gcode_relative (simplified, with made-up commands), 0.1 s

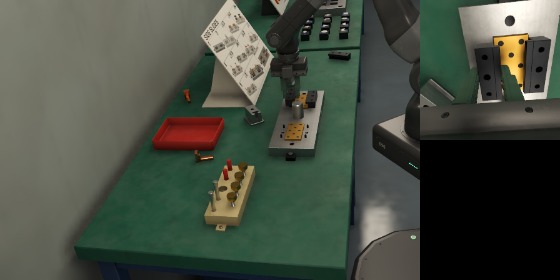R 288 -379 62, 0 0 -100, -79 62 0, 30. Base. Camera 1015 976 830, -26 -82 -51, -91 38 -15

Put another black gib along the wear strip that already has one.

G91 G1 X0.1 Y0.2 Z-1.5 A0.0 B0.0 C0.0 S0.0
